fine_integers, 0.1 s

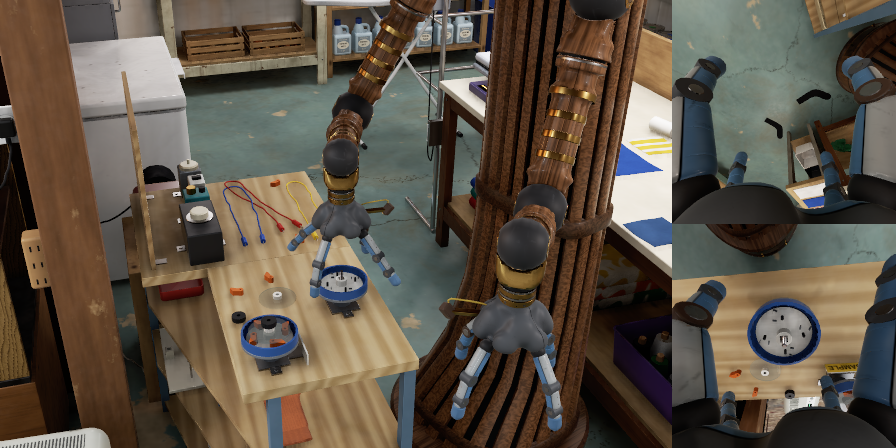R 528 -28 99, 0 0 -100, 93 37 0, 195, tips 0 -110 179, 144 0 160, 0 109 179, -141 0 162. L 586 542 178, 0 0 -100, 0 -100 0, 195, tips 0 110 179, 110 0 179, 0 -110 179, -110 0 179. Base. Camera 1429 1243 1089, -50 -72 -49, -82 58 -1
52759,-2764,9931,-17616,-26001,23,19540,0,-10957,17910,14363,30,15980,-7,10941,17908,-14073,-9,16164,58586,54238,17772,31393,-1,-41,19540,0,10975,17884,10976,0,17884,5,-10977,17882,-10976,2,17883,0,0,0

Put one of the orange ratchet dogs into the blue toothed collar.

52742,-2838,10098,-17616,-26001,24,19540,0,-10505,17914,14529,32,15803,-7,10723,17897,-14496,-9,15800,58586,54228,17779,31405,-2,-33,19540,0,10975,17884,10975,0,17884,5,-10977,17882,-10976,2,17883,-10,-6,-3
